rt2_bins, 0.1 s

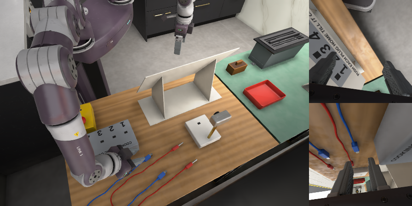R 387 -438 78, 36 58 -73, -84 54 1, 32. L 403 94 215, 0 0 -100, 0 100 0, 94. Base. Camera 513 -635 720, -18 57 -80, 95 32 1

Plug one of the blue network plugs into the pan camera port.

0 128 128 128 128 128 128 169 128 128 128 128 128 128 0 128 128 128
